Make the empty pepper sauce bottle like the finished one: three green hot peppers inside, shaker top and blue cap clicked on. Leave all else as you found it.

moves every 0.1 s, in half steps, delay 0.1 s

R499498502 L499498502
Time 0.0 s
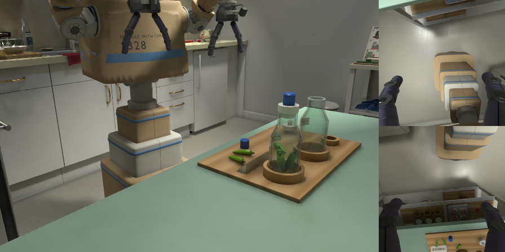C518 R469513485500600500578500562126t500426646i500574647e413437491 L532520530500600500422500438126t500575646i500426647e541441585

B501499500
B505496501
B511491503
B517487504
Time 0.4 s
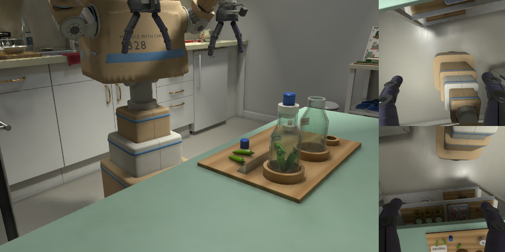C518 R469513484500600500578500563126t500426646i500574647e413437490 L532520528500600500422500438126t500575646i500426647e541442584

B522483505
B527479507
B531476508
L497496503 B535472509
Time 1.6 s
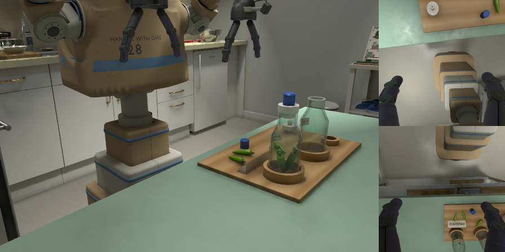C518 R479513428500600500573500568126t500426646i500574647e422437433 L538520477500600500427500432126t500575646i500426647e543441536

B545465511
B544466510
B541468510
B537471509
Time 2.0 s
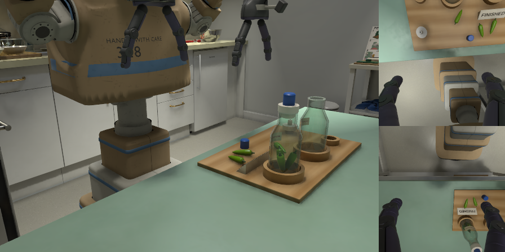C518 R484513405500600500571500571126t500426646i500574647e427437408 L542520456500600500429500429126t500575646i500426647e545441515

B532475508
B529478507
B523482506
B518485505
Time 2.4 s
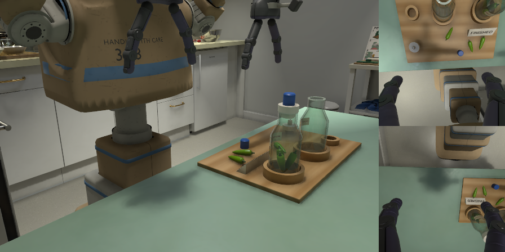C518 R489513390500600500569500572126t500426646i500574647e432437390 L545520442500600500431500428126t500575646i500426647e547441500

B513489503
B508494502
hold
hold
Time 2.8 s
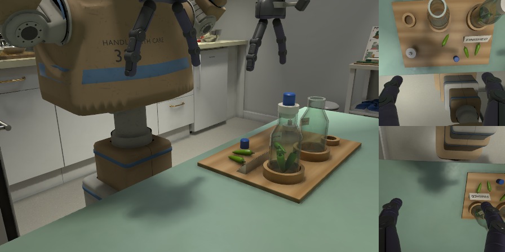C518 R490513384500600500568500573126t500426646i500574647e434437383 L546520437500600500431500427126t500575646i500426647e547441493

hold
hold
hold
R490498498 L496490495501498502500t500489500i500511500
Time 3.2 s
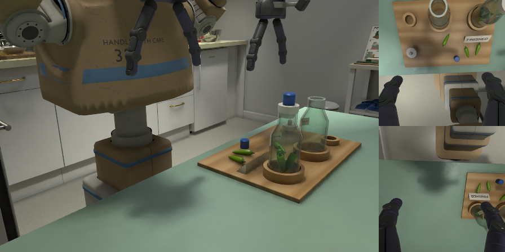C518 R490513384500600500568500573126t500426646i500574647e434437383 L546520437500600500431500427126t500575646i500426647e548441493

R479498494 L492486488503494503500t500488500i500512500
R461496486 L486510469504490507500t500489500i500511500
R445498479 L479542452505486509500t500492499i500510499
R434498473 L477568443506482510500t500494500i500511500
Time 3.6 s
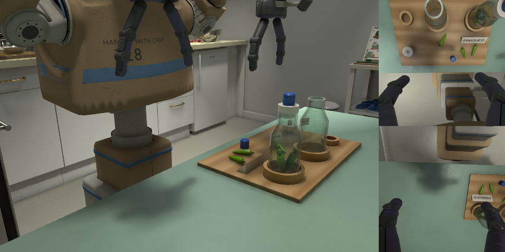C518 R485513382500600500568500573126t500426646i500574647e430437381 L544521433496600502435499424106t500562646i500439647e545442489

R428498470 L475580444508480512500t500495500i500511500
R431498473 L479584452508480512500t500494500i500512500
R438498477 L479586455508480512500t500493500i500512500
R456496486e464502495 L483588459505480512500t500492500i500512500
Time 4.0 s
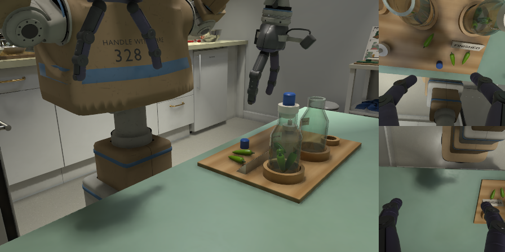C518 R471513376501600500568499573126t500426646i500574647e417438375 L540538421487599508446500416085t500554646i500452647e543455474

R471496491e479498500 L483588465505480512500t500492500i500512500
R486496499 L486578475504482510500t500492500i500512500
L488564484504486507500t500492500i500512500
L495540494501492504500t500492500i500512500
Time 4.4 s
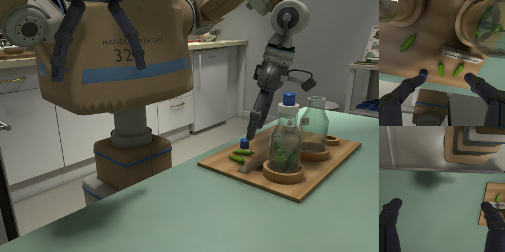C518 R466513374500600500568500573126t500426646i500574647e410438374 L536555414478597510458500409061t500544646i500466647e539471464

L497520500500496503500t500489500i500511500
L498506504t500488500i500506500
L498500504t500488500i500505500
Lt500488500
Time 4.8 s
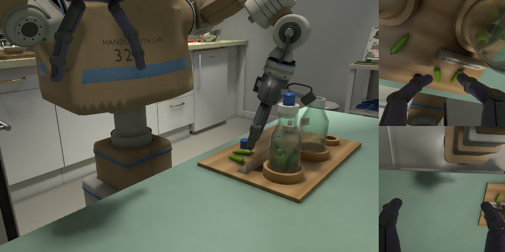C518 R466513374500600500568500573126t500426646i500574647e410438375 L535559413476597510461500408037t500531646i500477647e539476462

Lt500493498i500513496
Lt500496500i500501500
Lt500498500
R501496504 L500496506
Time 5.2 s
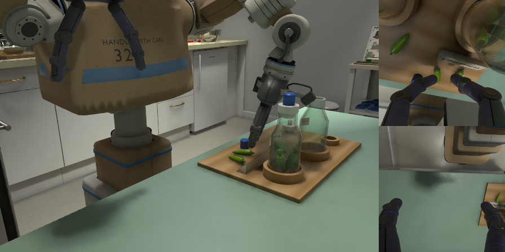C518 R466513374500600500568500573126t500426646i500574647e410438375 L535559413476597510461500408021t500522646i500484646e539476462

R500494506 L499494508
hold
Li500499500
hold
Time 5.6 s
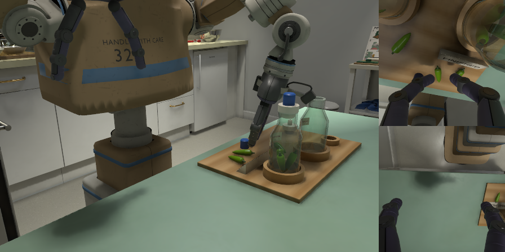C518 R466513374500600500568500573126t500426646i500574647e410438375 L535559414476597510461500408024t500521646i500480647e539475462

hold
L497502508
L496508511
L496520517
L495528518500498500500
L495532515
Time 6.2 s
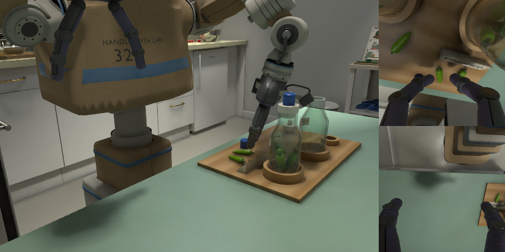C518 R466513374500600500568500573126t500426646i500574647e410438375 L535561415476597510461500408025t500521646i500480647e541476463

L494528508
L495518507
L498508504
hold
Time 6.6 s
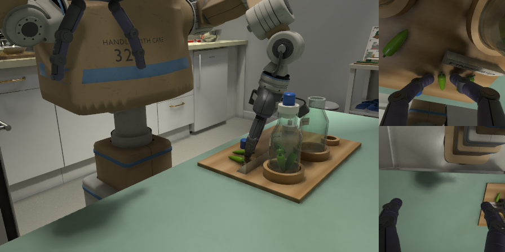C518 R466513374500600500568500573126t500426646i500574647e410438375 L534567417476597510461500408025t500521646i500480647e544479464

hold
L498498504t500495500i500505500
hold
Lt500495500i500505500
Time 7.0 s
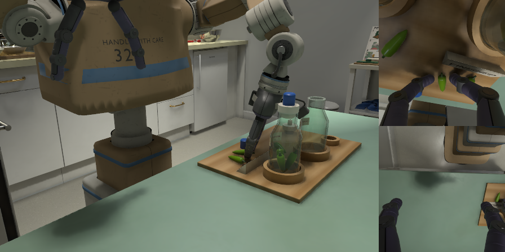C518 R466513374500600500568500573126t500426646i500574647e410438375 L534568417476597510461500408021t500519646i500481647e544480464

Lt500495500i500505500
Lt500495500i500505500
Lt500495500i500505500
Lt500499499i500502499
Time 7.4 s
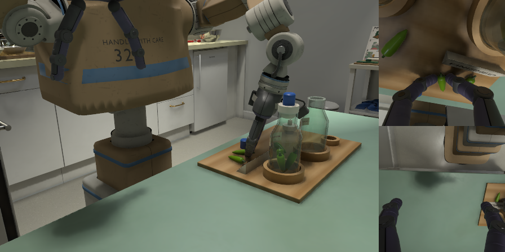C518 R466513374500600500568500573126t500426646i500574647e410438375 L534567417476597510461500408011t500513646i500486647e544480464

Lt500497498i500507497
hold
Lt500495499
Lt500497499i500505498
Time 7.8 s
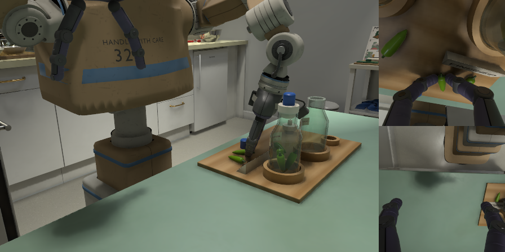C518 R466513374500600500568500573126t500426646i500574647e410438375 L534568417476597510461500408009t500513646i500487646e544480464

L500492503497502497500
L501486504495504494500i500505499
L504468505491508487500
L507454505484510479500
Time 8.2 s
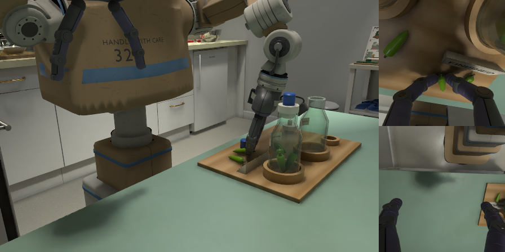C518 R466513374500600500568500573126t500426646i500574647e410438375 L534566417479597508459499409010t500513646i500487647e545478464

L511442504478512474500
L514440504476514473500
L517438504478514474500
L520440504478514474500
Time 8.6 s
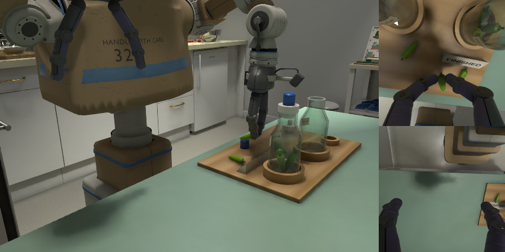C518 R466513374500600500568500573126t500426646i500574647e410438375 L537555416497600494450494413010t500513646i500487647e549468471

L522444504478514474500
L527446506478514472500
L528446505478514472500
L531446505476514473500
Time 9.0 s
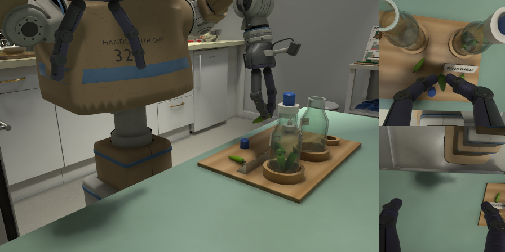C518 R466513374500600500568500573126t500426646i500574647e410438375 L543543416515596478441490420010t500513646i500487647e551458479

L534448505476516473500
L534450505476514473500
L535452507478514472500
L536454505478514472500
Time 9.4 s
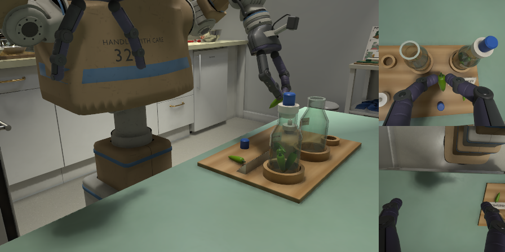C518 R466513374500600500568500573126t500426646i500574647e410438375 L550533416529586459431490429009t500513646i500487647e552451487

L539458505476514473500
L542460506476514473500
L546462507476514473500
L549468508476514473500
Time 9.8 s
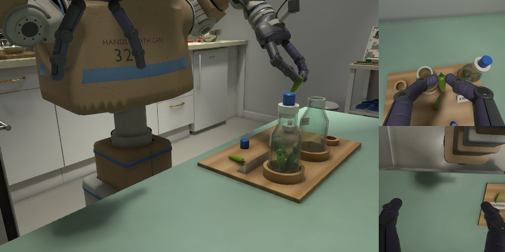C518 R466513374500600500568500573126t500426646i500574647e410438375 L559524416540571442422494438009t500513646i500487647e556448495

L548486506478514474500
L542504506480512475500
L528514505484508482500
L511514504489506488500
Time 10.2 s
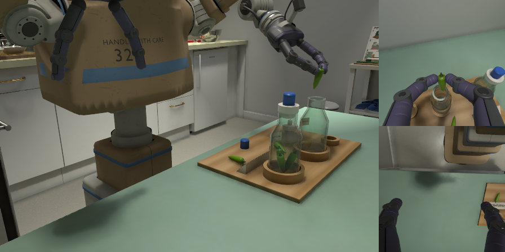C518 R466513374500600500568500573126t500426646i500574647e410438375 L568522417545554429416499446009t500513646i500487647e563452503

L500508503
L497502503
hold
hold
R500498503
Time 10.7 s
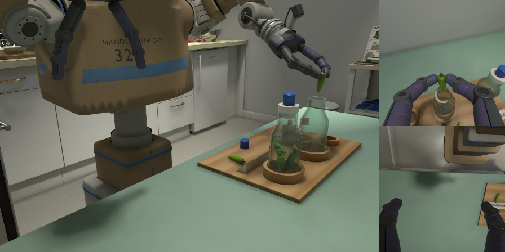C518 R466513374500600500568500573126t500426646i500574647e410438375 L569524417546551427415501447009t500513646i500487647e566456503

hold
hold
L497498500
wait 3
L498502504
